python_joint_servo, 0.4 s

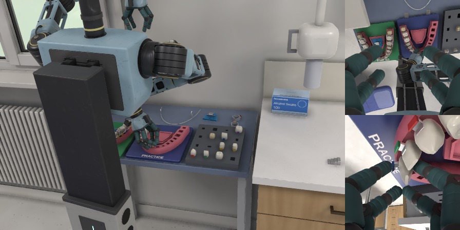R joints 64 3 -116 101 -111 96 -63, 230 -49 63, -6 -45 -89, 99 -15 1, 24, tips 18 -20 131, 19 20 131, -19 7 128, -19 -8 128. L joints 116 25 -86 91 -66 104 -20, 431 62 480, 0 0 -100, 0 -100 0, 50, tips 19 33 131, 19 -33 131, -19 -33 131, -19 33 131. Torso joints 854. Base. Camera -851 -679 913, 78 38 -50, 40 -91 -8
right.servo_j([1.119, 0.052, -2.021, 1.764, -1.931, 1.669, -1.094])
right.gripper.move(0.024)
right.move_thumb(0.018, -0.020, 0.131)
right.move_index(0.019, 0.020, 0.131)
right.move_middle(-0.019, 0.007, 0.128)
right.move_ring(-0.019, -0.008, 0.128)
left.servo_j([2.017, 0.439, -1.496, 1.591, -1.151, 1.816, -0.350])
left.gripper.move(0.050)
left.move_thumb(0.019, 0.033, 0.131)
left.move_index(0.019, -0.033, 0.131)
left.move_middle(-0.019, -0.033, 0.131)
left.move_ring(-0.019, 0.033, 0.131)
torso.move(0.854)
base.move(0.000, 0.000, 0.000)

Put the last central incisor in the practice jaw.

right.servo_j([1.188, 0.113, -1.980, 1.880, -1.886, 1.716, -1.089])
right.gripper.move(0.053)
right.move_thumb(0.018, -0.034, 0.131)
right.move_index(0.019, 0.034, 0.131)
right.move_middle(-0.019, 0.033, 0.131)
right.move_ring(-0.019, -0.033, 0.131)
left.servo_j([2.017, 0.438, -1.496, 1.590, -1.151, 1.816, -0.350])
